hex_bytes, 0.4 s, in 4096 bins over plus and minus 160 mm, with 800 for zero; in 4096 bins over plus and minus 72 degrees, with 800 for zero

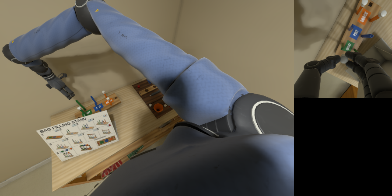R -603 596 472, 1 100 -1, 87 -1 -50, 13, tips 0 -18 175, 15 15 177, -15 19 177. Base. Head -31 53. Camera 868, 0 80 60, 100 0 0

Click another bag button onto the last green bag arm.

7E87E794D8097FA7FAFFF800800800800800800800800800800800800800800
